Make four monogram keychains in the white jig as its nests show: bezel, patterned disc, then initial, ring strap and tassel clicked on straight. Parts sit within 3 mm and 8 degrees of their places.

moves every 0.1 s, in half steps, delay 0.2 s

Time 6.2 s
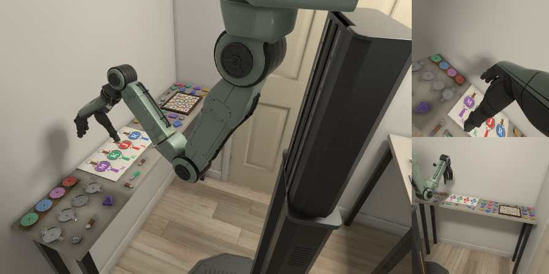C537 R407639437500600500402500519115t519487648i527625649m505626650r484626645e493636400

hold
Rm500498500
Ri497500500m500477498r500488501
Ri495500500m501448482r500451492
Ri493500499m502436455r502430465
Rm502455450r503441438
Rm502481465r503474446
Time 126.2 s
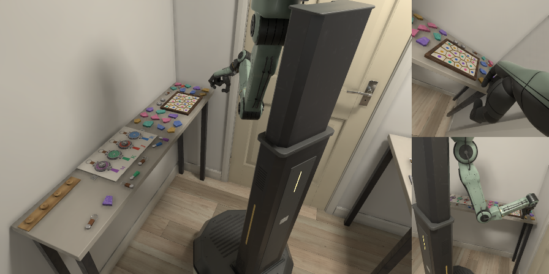C537 R523672598494600504416493554023t523527628i522585630m508553590r487548579e555646502

R504500498500502500500 B508501513
B504501508
hold
hold
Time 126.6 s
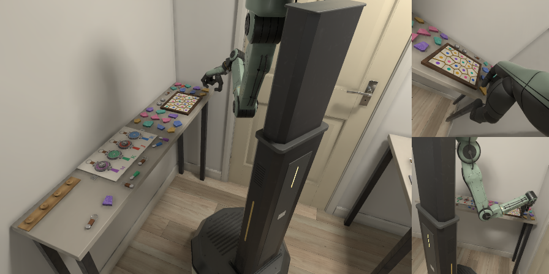C537 R514672600494600503414493551023t523527628i522585630m508553590r487548579e549646506

hold
hold
hold
hold
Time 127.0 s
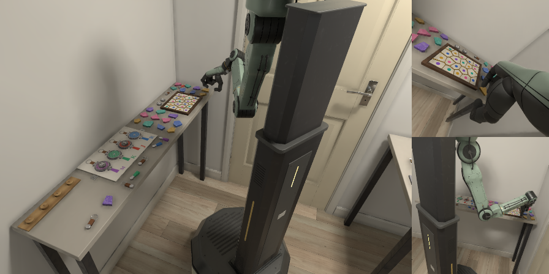C537 R514672600494600503414493551023t523527628i522585630m508553590r487548579e549646506

hold
hold
R488502499500504500500 B500500500
R474504496500510500500
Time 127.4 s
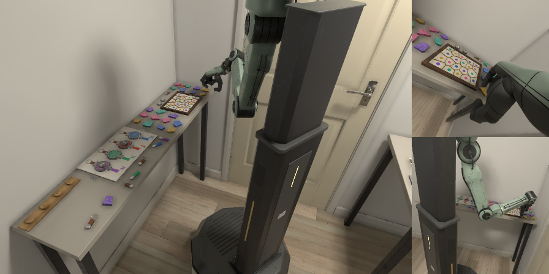C537 R513672600494600503414493550023t523527628i522585630m508553590r487548579e549646506

R456508493500518500500
R437512491500524500500
R417516486500530500500
R407516486502534499500
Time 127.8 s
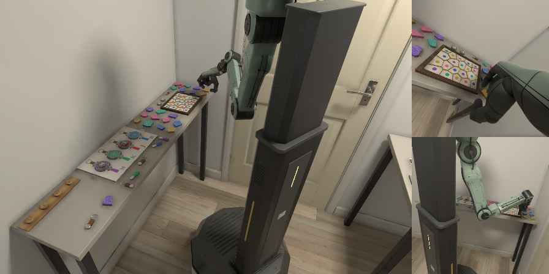C537 R506674599494600503420493559023t523527628i522585630m508553590r487548579e547647503

R403518484503536501500
R401518484503538501500
R401520484500538500500
R400520485501538502500
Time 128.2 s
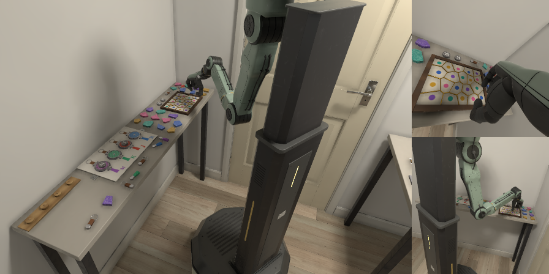C537 R486677596496600505437494578023t523527628i522585630m508553590r487548579e541648497

R400518487503538501500
R402516486503538501500
R401518484501538502500
R404518485500536500500
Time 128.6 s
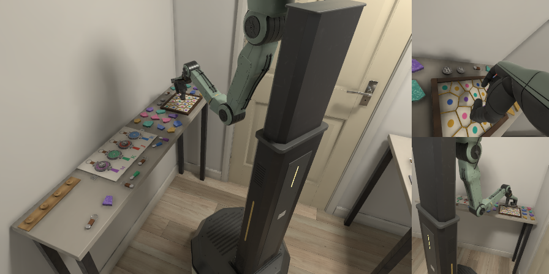C537 R464682593498600506463493593023t523527628i522585630m508553590r487548579e533647496

R414514488500532500500
R428512490501526502500
R450510491501520502500
R469504494500512500500
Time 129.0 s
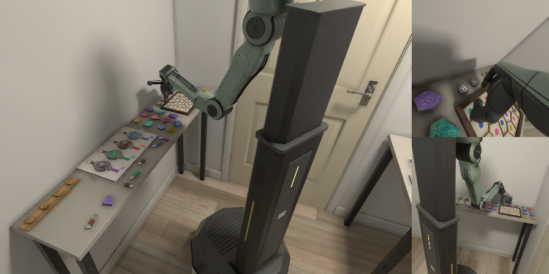C537 R445685590499600507488493599023t523527628i522585630m508553590r487548579e519643500

R486500498500506500500
hold
R501500502
hold
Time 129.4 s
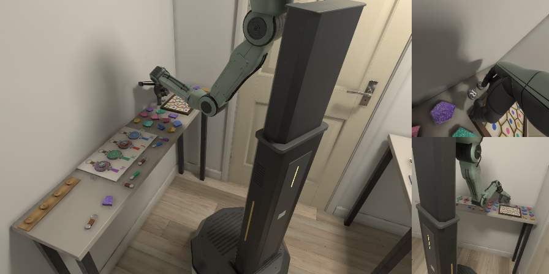C537 R439687588500600507496493600023t523527628i522585630m508553590r487548579e512640502

hold
hold
R496506502
R492514506
R489522509500498500500
